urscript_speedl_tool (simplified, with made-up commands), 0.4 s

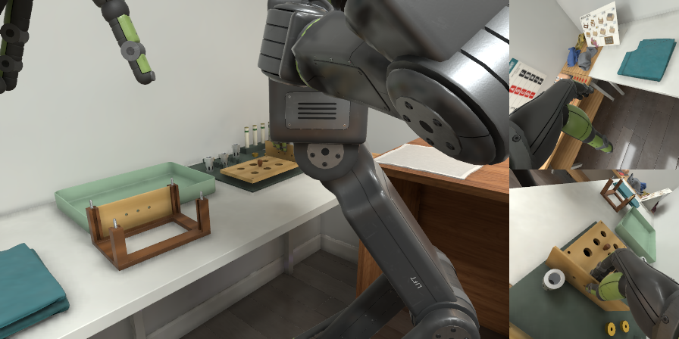R 102 359 1347, 1 100 0, -56 0 -83, 1, tips 15 38 125, 21 55 127, 4 54 125, -13 51 122, -28 50 110. L -157 17 332, 1 100 0, 99 -1 12, 96, tips 15 12 123, 21 -106 124, 4 -106 125, -13 -107 122, -28 -104 102. Base. Camera 1192, -1 31 95, 100 3 0

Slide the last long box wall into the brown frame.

right: speedl(in_tool([0.002, 0.021, -0.066, 0.00, -0.01, -0.03]), a=5)
right: rq_move(254)
right: set_thumb([0.000, -0.005, 0.000])
right: set_index([0.002, 0.002, 0.002])
right: set_middle([0.000, 0.000, 0.000])
right: set_ring([0.000, -0.004, -0.002])
right: set_little([0.000, 0.000, 0.000])
left: speedl(in_tool([0.000, 0.000, 0.000, 0.00, 0.00, 0.00]), a=5)
left: rq_move(0)
left: set_thumb([0.000, 0.000, 0.000])
left: set_index([0.000, 0.000, 0.000])
left: set_middle([0.000, 0.000, 0.000])
left: set_ring([0.000, 0.000, 0.000])
left: set_little([0.000, 0.000, 0.000])
set_base([0.000, 0.000, 0.000])
